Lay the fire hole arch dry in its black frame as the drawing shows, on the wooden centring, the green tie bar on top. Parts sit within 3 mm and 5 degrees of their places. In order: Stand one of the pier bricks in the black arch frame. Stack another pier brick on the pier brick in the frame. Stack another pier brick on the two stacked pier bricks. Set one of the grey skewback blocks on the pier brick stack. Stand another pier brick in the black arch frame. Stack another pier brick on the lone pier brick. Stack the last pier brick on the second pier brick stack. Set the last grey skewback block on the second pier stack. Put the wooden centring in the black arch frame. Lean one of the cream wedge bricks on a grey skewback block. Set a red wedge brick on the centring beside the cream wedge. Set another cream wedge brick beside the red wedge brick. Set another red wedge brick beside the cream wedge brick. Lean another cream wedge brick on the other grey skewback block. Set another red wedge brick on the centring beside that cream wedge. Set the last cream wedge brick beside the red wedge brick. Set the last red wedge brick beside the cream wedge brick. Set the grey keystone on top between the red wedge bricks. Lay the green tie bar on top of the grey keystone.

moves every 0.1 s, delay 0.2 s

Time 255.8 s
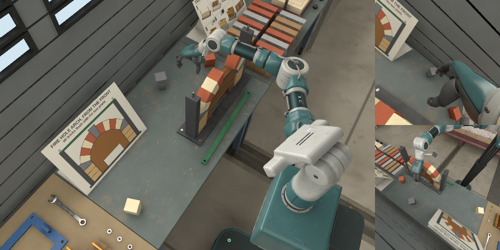C559 R493769483495600497410497544071t514504624i523589626m506590626r490540566l479539559e588716432

R467509449503497499500
R469510448503497499500
R470509448503497499500
R471510447502497499500e478507499
R472511446502497499500
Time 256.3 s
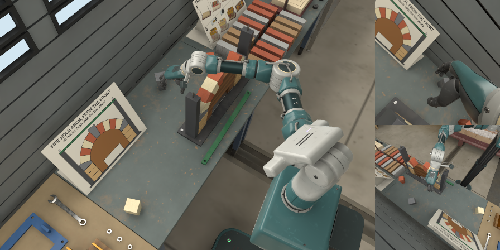C559 R476774459498600501408497539071t514504624i524589626m506590626r490540566l479539559e580720432

R473511446503497499500
R474511445503497499500
R476511445503497499500
R477512444503498499500e469513492
R478513444503498499500e468512491
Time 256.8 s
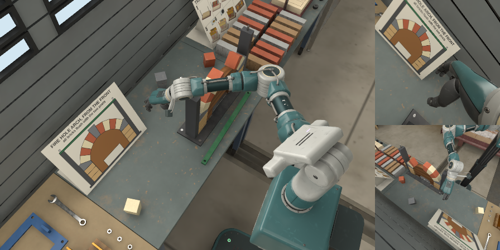C559 R462780432500600505406498534071t514504624i523589626m506590626r490540566l479539559e567726430

R479513444503498499500
R480514444503497499500
R482515443503497499500
R483516443503498499500
R484516443503498499500e465514478
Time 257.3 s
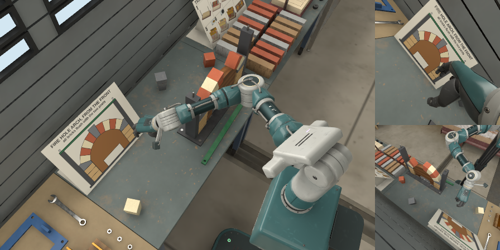C559 R451788405502599510405498530071t514504624i523589626m506590626r490540566l479539559e550733424

R485517443503498499500e465513476
R485517444503498499500e466514473
R487519443503498499500e468517470
R487518443503498500500e469516467
R488519443503498500500e470515464
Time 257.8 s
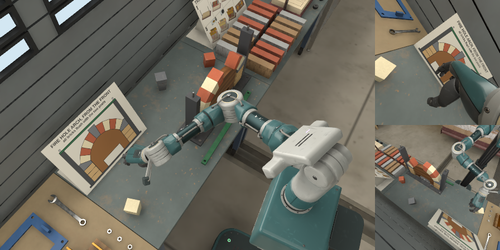C559 R443797377504599515404499527071t514504624i523589626m506590626r490540566l479539559e532741411

R489520444504497499500e471515461
R490521445504497499500e473514459
R492520452504497499500e478512462
R495517462504498500500e484509468
R498510478
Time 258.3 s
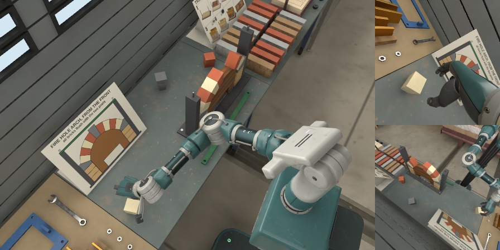C559 R437808350504598521403499523071t514504624i524589626m506590626r490540566l479539559e518748391

R500503491501499500500
hold
hold
hold
hold
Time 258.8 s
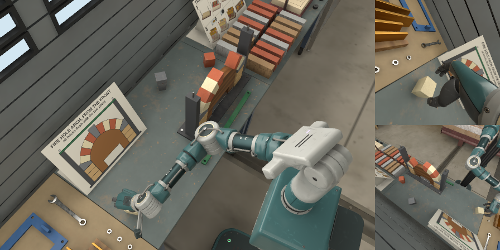C559 R436810345505597524402499521071t514504624i523589626m506590626r490540566l479539559e516750387

hold
R500500501
hold
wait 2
R502511501500501499500
R502523502
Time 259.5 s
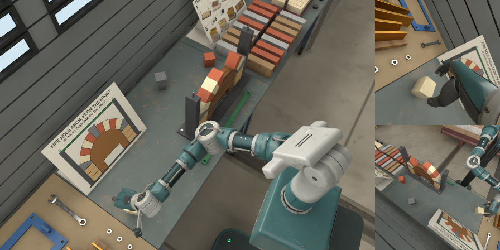C559 R436810345504597524402499521071t514504624i524589626m506590626r490540566l479539559e516749387

R503530502500501499500
R502527501
R501522501
R500517500
R500509499
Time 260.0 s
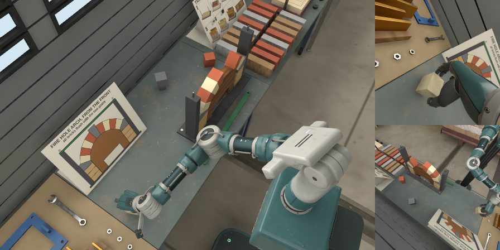C559 R437823347506597524403501523071t514504624i523589626m506590626r490540566l479539559e518755384

hold
R501500499
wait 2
Rt501505500i500496500m501495500
Rt501511500i500491500m501489500
Rt500511500i500490500m500488500
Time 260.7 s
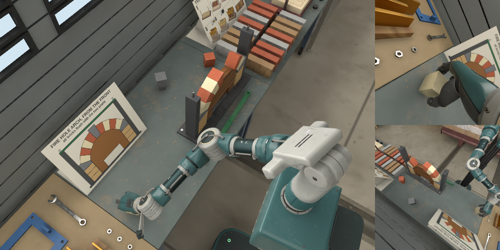C559 R437825347506597523403501523069t515504624i523589626m506589626r490540566l479539559e519756383

Rt500511500i500490500m500488500
Rt500510500i500502500m500501499
Rt501512499i500495499m500493498r500500499
Rt502527495i499488498m499486496r500500497l500501498
Rt503536489i498479496m499478493l501500497
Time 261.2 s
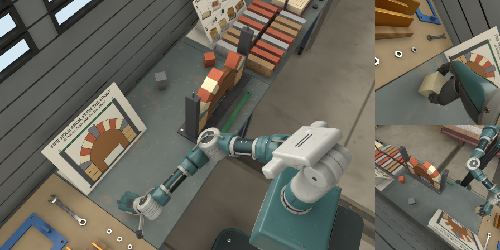C559 R437825347506597523403501523052t515515625i524582626m507582626r490540566l479539559e519756383

Rr500500497l501501497
Rt503538488i498478496m499476493r500500497l501501498
Rl501501498
Ri499479496r500500497l500500498
hold
R501497499m500478493r500501497l500500498
R501489500e497493505
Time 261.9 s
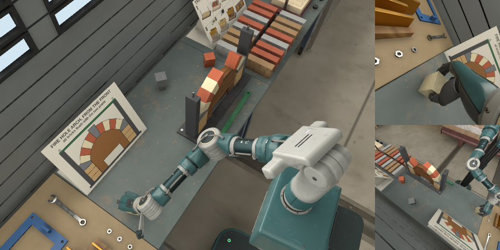C559 R437825347506597523403501523050t515515625i523580625m506580625r490540560l479540554e519756383

R500478501
R500465504499501500500m499478494r500501498l500501498
R501456507498502500500
R501450513497503501500e500480522
R501448516496503501500r499501499l500501499e501478524
